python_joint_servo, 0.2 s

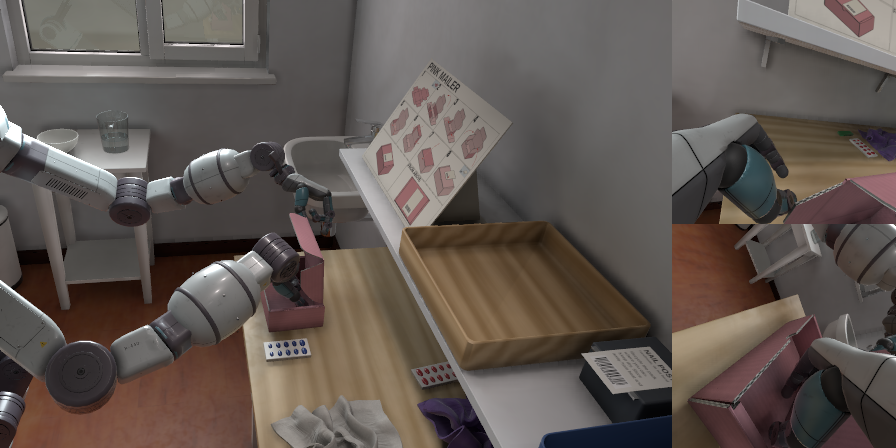R joints 87 34 -48 83 76 -66 -81, 892 -133 806, 55 -1 -84, -18 98 -13, 22, tips 21 27 153, 23 85 154, 9 54 93. L joints 81 13 -19 76 49 -68 36, 964 41 909, 1 -72 -70, -100 -2 2, 9, tips 21 -37 153, 23 -79 155, 9 -54 93. Torso joints 347. Base. Camera 651 -1282 1746, 23 83 -51, 97 -22 8
right.servo_j([1.520, 0.593, -0.838, 1.453, 1.331, -1.158, -1.409])
right.gripper.move(0.022)
right.move_thumb(0.021, 0.027, 0.153)
right.move_index(0.023, 0.085, 0.154)
right.move_middle(0.009, 0.054, 0.093)
left.servo_j([1.414, 0.234, -0.327, 1.334, 0.856, -1.191, 0.631])
left.gripper.move(0.009)
left.move_thumb(0.021, -0.037, 0.153)
left.move_index(0.023, -0.079, 0.155)
left.move_middle(0.009, -0.054, 0.093)
torso.move(0.347)
base.move(0.000, 0.000, 0.000)

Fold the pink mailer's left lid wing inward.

right.servo_j([1.519, 0.586, -0.853, 1.427, 1.317, -1.158, -1.418])
right.gripper.move(0.025)
right.move_thumb(0.021, 0.028, 0.153)
right.move_index(0.022, 0.092, 0.155)
right.move_middle(0.009, 0.054, 0.092)
left.servo_j([1.371, 0.239, -0.337, 1.418, 0.833, -1.204, 0.676])
left.move_index(0.023, -0.079, 0.154)
